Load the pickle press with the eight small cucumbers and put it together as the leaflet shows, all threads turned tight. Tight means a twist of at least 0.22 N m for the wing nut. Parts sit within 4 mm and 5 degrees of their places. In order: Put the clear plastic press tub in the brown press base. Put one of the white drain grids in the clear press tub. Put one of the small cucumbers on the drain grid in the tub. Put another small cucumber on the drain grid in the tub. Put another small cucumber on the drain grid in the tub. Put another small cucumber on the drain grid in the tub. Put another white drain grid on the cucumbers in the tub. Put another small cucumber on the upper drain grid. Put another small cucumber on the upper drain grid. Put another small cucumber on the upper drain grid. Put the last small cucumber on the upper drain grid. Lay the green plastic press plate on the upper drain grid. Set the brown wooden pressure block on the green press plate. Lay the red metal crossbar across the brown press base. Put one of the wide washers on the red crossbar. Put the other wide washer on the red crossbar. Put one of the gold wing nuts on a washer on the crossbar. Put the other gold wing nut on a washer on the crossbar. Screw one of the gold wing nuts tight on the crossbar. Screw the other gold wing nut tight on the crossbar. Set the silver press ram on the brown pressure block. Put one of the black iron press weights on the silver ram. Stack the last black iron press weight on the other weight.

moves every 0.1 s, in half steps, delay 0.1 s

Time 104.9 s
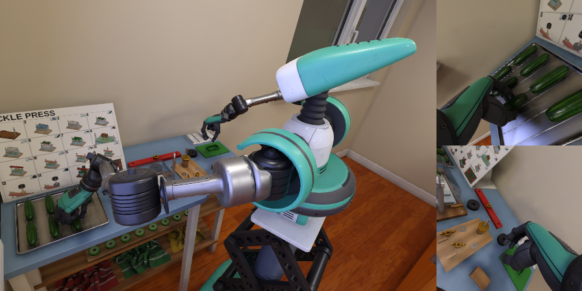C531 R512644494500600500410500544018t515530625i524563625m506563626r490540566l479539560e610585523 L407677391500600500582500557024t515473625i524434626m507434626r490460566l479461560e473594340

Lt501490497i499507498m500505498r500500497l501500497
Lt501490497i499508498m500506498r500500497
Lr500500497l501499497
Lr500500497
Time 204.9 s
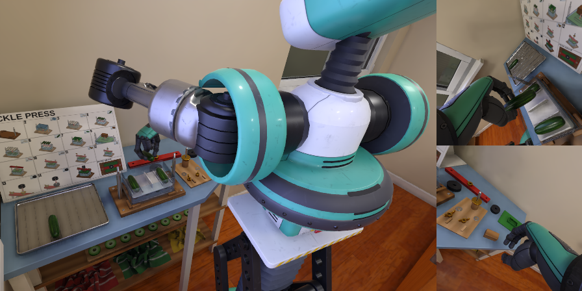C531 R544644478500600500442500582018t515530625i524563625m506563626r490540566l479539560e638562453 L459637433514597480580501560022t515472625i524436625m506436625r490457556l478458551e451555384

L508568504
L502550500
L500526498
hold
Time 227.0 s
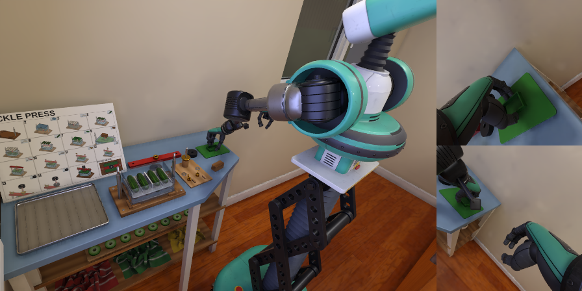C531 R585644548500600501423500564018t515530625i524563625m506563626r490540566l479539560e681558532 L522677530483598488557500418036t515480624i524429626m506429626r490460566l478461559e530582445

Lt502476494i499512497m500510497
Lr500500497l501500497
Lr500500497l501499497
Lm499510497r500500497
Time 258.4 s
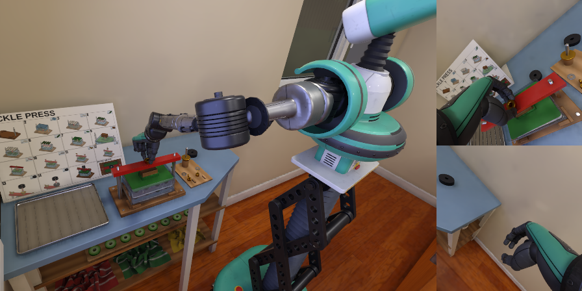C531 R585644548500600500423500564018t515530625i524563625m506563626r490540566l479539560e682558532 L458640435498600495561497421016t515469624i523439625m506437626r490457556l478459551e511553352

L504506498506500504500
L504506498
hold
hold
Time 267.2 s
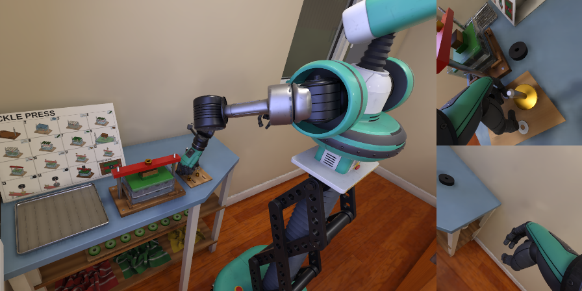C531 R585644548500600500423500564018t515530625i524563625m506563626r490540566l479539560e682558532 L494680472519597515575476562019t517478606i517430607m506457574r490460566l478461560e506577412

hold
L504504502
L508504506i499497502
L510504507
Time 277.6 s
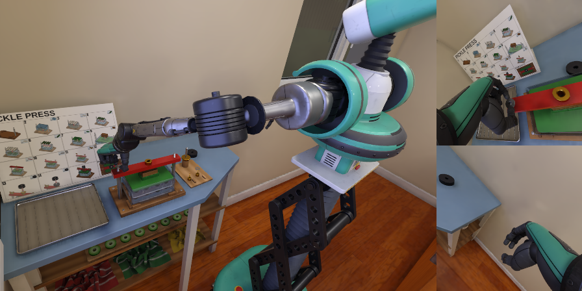C531 R585644548500600500423500564018t515530625i524563625m506563626r490540566l479539560e682558532 L435642419500600500581500442009t518471607i518438607m506456564r490458558l478459553e509554354

hold
hold
hold
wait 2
L498500498
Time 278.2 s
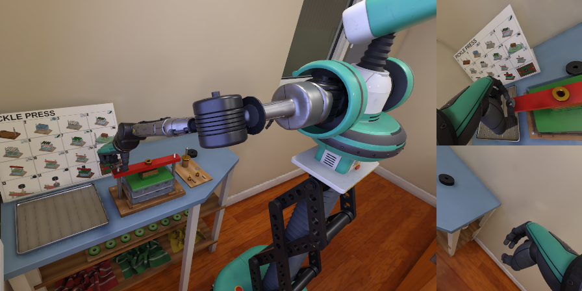C531 R585644548500600500423500564018t515530625i524563625m506563626r490540566l479539560e682558532 L435642419500600500581500442009t518471607i518439607m506456564r490458558l478459553e509554354

hold
L502500498
hold
L504500502
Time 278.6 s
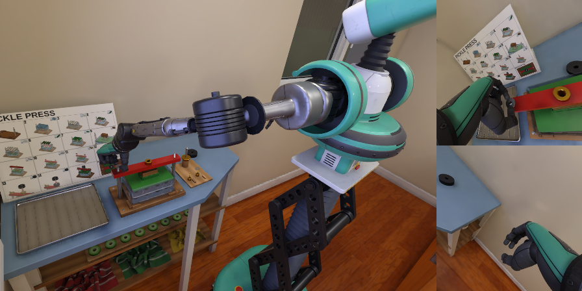C531 R585644548500600500423500564018t515530625i524563625m506563626r490540566l479539560e682558532 L435642418500600500581500442009t518471607i518439607m506456564r490458558l478459553e509554353

L502500504
L500500504
L498500502
L496500500
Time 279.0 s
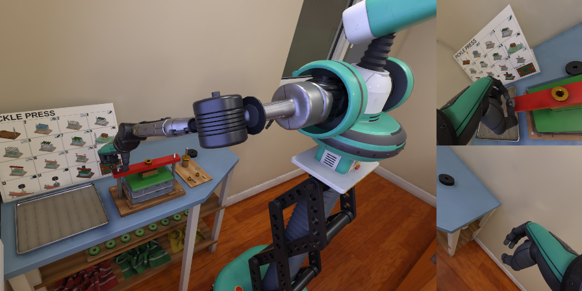C531 R585644548500600500423500564018t515530625i524563625m506563626r490540566l479539560e682558532 L435642419500600500581500442009t518471607i518439607m506456564r490458558l478459553e509554354

L496500500
L498500498
L500502496
L500502496
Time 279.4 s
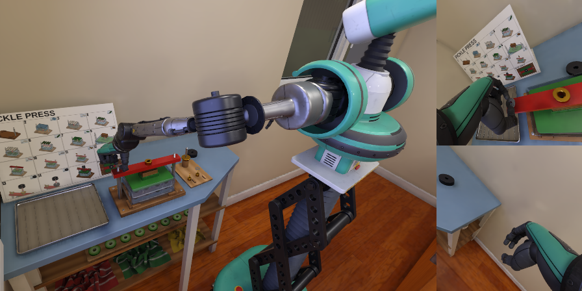C531 R585644548500600500423500564018t515530625i524563625m506563626r490540566l479539560e682558532 L435642419500600500581500442009t518471607i518439607m506456564r490458558l478459553e509554354

L502502496
L502504498t500497498i500503500
L502508502
L502512502
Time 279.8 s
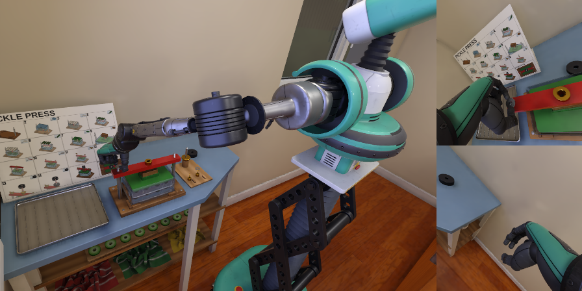C531 R585644548500600500423500564018t515530625i524563625m506563626r490540566l479539560e682558532 L435642418500600500581500442009t518471607i518439607m506456564r490458558l478459553e509554354

L500500498
L500498498
hold
hold
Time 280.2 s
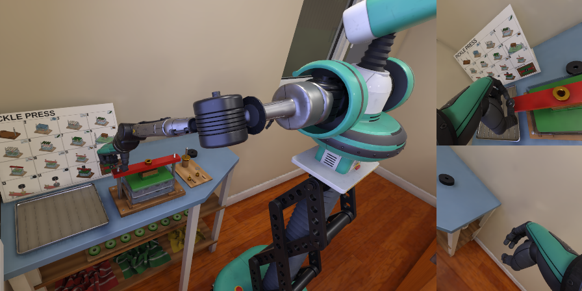C531 R585644548500600500423500564018t515530625i524563625m506563626r490540566l479539560e682558532 L435642418500600500581500442008t518470607i518438608m506456564r490458558l478459553e509554354

hold
hold
L500494500
L500490500
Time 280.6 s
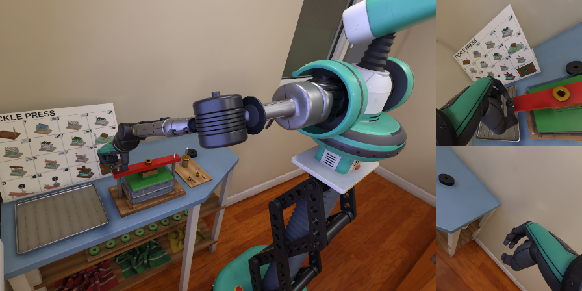C531 R585644548500600500423500564018t515530625i524563625m506563626r490540566l479539560e682558532 L435642418500600500581500442008t518470607i518438608m506456564r490458558l478459553e509554353

L500490500
hold
hold
hold
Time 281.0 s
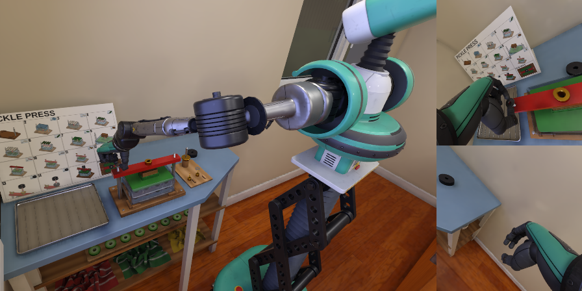C531 R585644548500600500423500564018t515530625i524563625m506563626r490540566l479539560e682558532 L435641418500600500581500442008t518470607i518438609m506456564r490458558l478459553e510553353

hold
L500502502
L502504502i501505497
L504506502
L502508500
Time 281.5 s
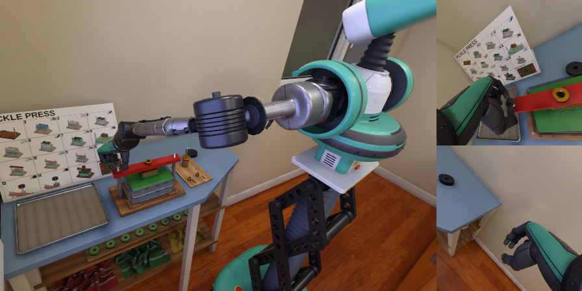C531 R585644548500600500423500564018t515530625i524563625m506563626r490540566l479539560e682558532 L435641419500600500581500442008t518470607i518438608m506456564r490458558l478459553e510553353

L500510500
L500512500
L500498500
hold
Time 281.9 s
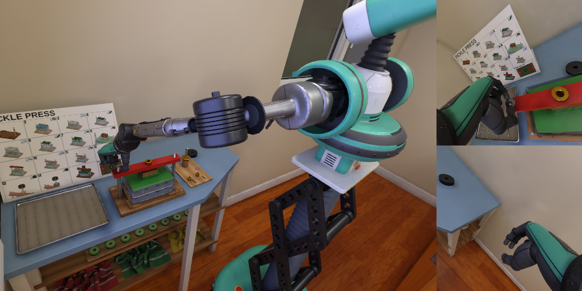C531 R585644548500600500423500564018t515530625i524563625m506563626r490540566l479539560e682558532 L435643419500600500581500442008t518470607i518438607m506456564r490458558l478459553e509554354

hold
hold
hold
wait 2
L500500498
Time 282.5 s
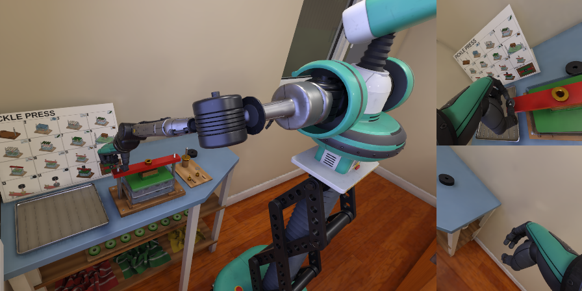C531 R585644548500600500423500564018t515530625i524563625m506563626r490540566l479539560e682558532 L435642419500600500581500442008t518470607i518438607m506456564r490458558l478459553e509554354

hold
hold
L502500498
L504500500
L504502504
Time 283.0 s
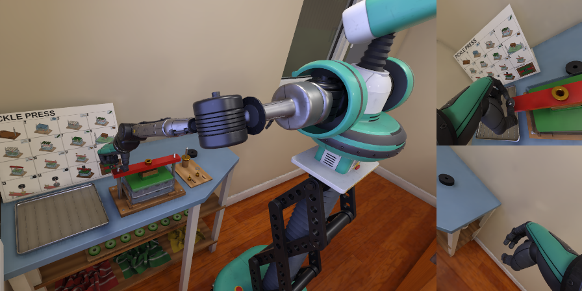C531 R585644548500600500423500564018t515530625i524563625m506563626r490540566l479539560e682558532 L436642418500600500581500442008t518470607i518438607m506456564r490458558l478459553e510554353

L500502504
L498502504
L496502502
L496502500i500504499
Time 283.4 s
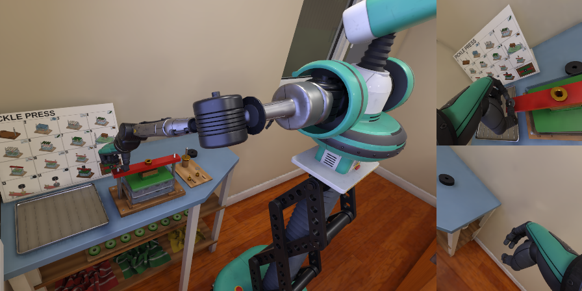C531 R585644548500600500423500564018t515530625i524563625m506563626r490540566l479539560e682558532 L435642419500600500581500442008t518470607i518438607m506456564r490458558l478459553e509554354

L496502498
L498502496
L500502494
L500504494
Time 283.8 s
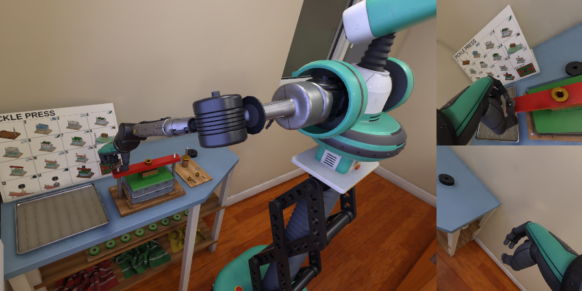C531 R585644548500600500423500564018t515530625i524563625m506563626r490540566l479539560e682558532 L435642419500600500581500442008t518470607i518438607m506456564r490458558l478459553e509554354

L500506498
L500500500
hold
hold
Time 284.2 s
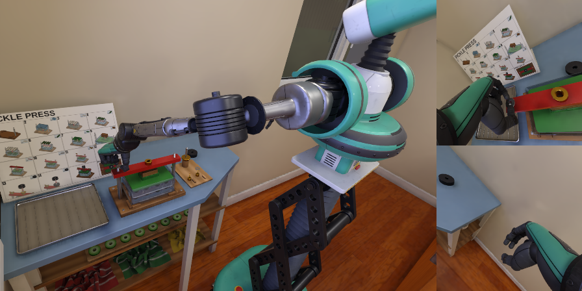C531 R585644548500600500423500564018t515530625i524563625m506563626r490540566l479539560e682558532 L435642419500600500581500442008t518470607i518438608m506456564r490458558l478459553e509554354

hold
L500500498
hold
hold
L500496500
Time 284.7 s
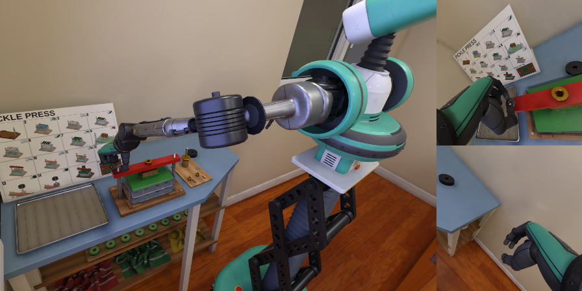C531 R585644548500600500423500564018t515530625i524563625m506563626r490540566l479539560e682558532 L435642419500600500581500442008t518470607i518438608m506456564r490458558l478459553e509554354

L500488500t499498498
L500486500
hold
hold
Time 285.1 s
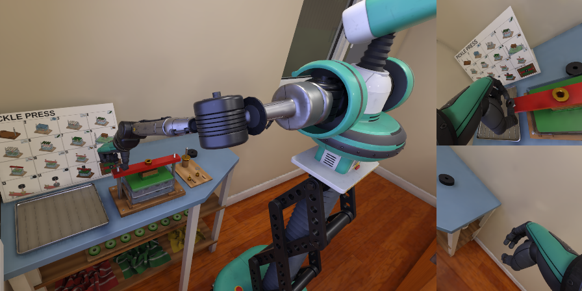C531 R585644548500600500423500564018t515530625i524563625m506563626r490540566l479539560e682558532 L435640419500600500581500442008t518470607i518438608m506456564r490458558l478459553e510553353

hold
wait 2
L498500500498500500500
L496500502
hold
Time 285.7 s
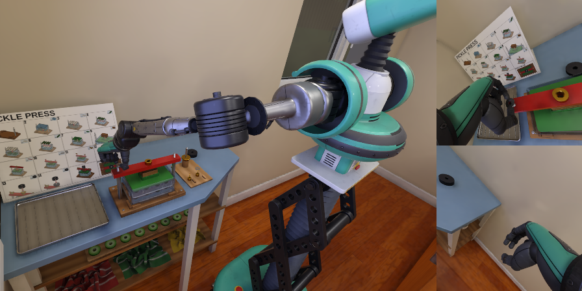C531 R585644548500600500423500564018t515530625i524563625m506563626r490540566l479539560e682558532 L435641419500600500581500442008t518470607i518438608m506456564r490458558l478459553e510553353

L498504500
L500508500
L500510500
L500510500
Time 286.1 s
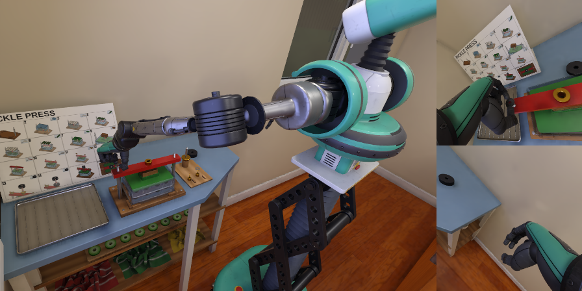C531 R585644548500600500423500564018t515530625i524563625m506563626r490540566l479539560e682558532 L435641419500600499581499442008t518470607i518438608m506456564r490458558l478459553e509554354

L500512498
L500498500
L500498500
hold
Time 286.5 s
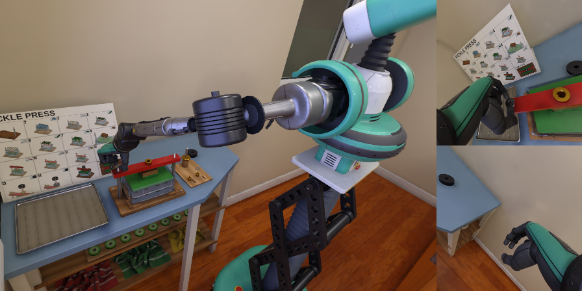C531 R585644548500600500423500564018t515530625i524563625m506563626r490540566l479539560e682558532 L435642419500600499581500442008t517470606i518438608m506456564r490458558l478459553e509554354

hold
hold
hold
hold
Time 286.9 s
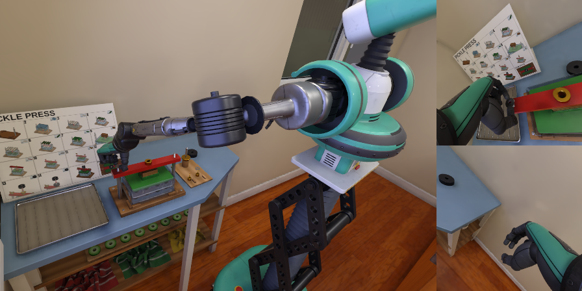C531 R585644548500600500423500564018t515530625i524563625m506563626r490540566l479539560e682558532 L435642419500600499581499442008t517470606i518437608m506456564r490458558l478459553e509554354

L500500498
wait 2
L502502498
L504502500
L504502502
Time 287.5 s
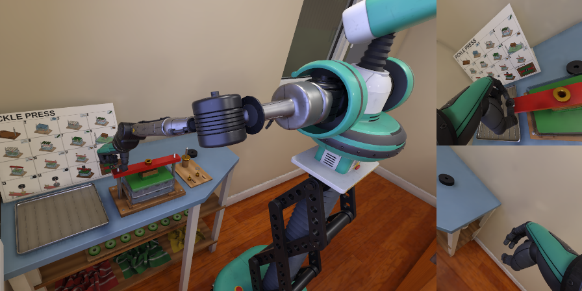C531 R585644548500600500423500564018t515530625i524563625m506563626r490540566l479539560e682558532 L435642419500600499581500442008t517470606i518437608m506456564r490458558l478459553e509554354

L502502502
L500502504
L498502502
L496504500
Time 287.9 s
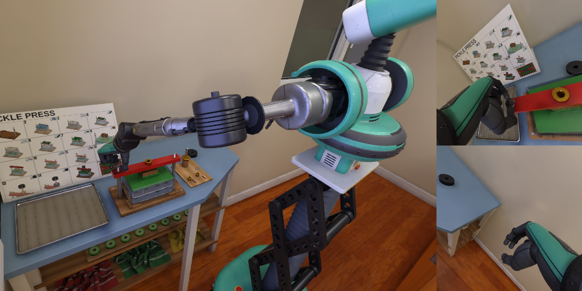C531 R585644548500600500423500564018t515530625i524563625m506563626r490540566l479539560e682558532 L435642419500600499581500442008t517470606i518437608m506456564r490458558l478459553e509554354

L496504498
L498504496
hold
L500504496
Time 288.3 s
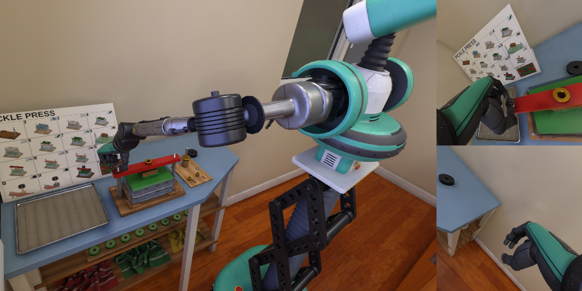C531 R585644548500600500423500564018t515530625i524563625m506563626r490540566l479539560e682558532 L435642419500600499581500442008t518470606i518437608m506456564r490458558l478459553e509554355

L502506496
L502510498
L500500500
hold
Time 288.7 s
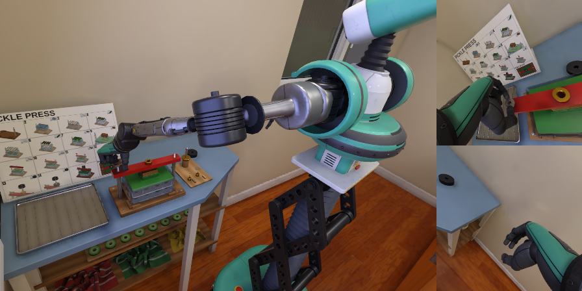C531 R585644548500600500423500564018t515530625i524563625m506563626r490540566l479539560e682558532 L435643419500600499581500442008t518469606i518437608m506456564r490458558l478459553e509554354

hold
hold
hold
hold
L502490500
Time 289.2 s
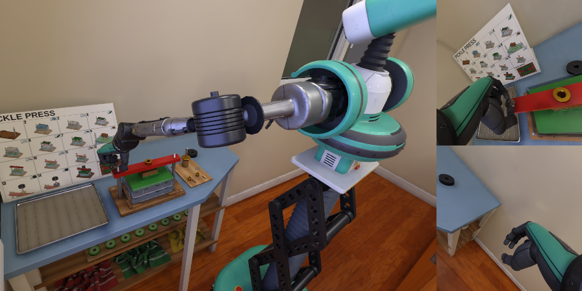C531 R585644548500600500423500564018t515530625i524563625m506563626r490540566l479539560e682558532 L435642419500600499581499442008t518469606i518437608m506456564r490458558l478459553e509554354

L502484498
L500488498
hold
hold
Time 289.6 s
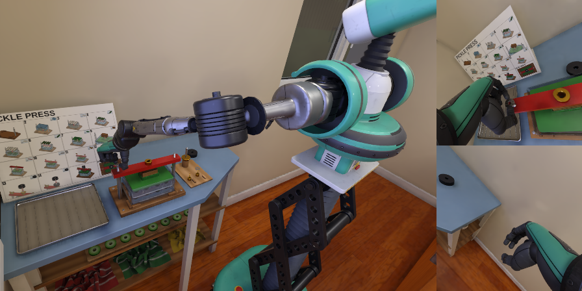C531 R585644548500600500423500564018t515530625i524563625m506563626r490540566l479539560e682558532 L435640419500600499581499442008t518469606i518437608m506456564r490458558l478459553e510553353

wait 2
L500498500
Lt498499499i501506497
L500498500
L500498502
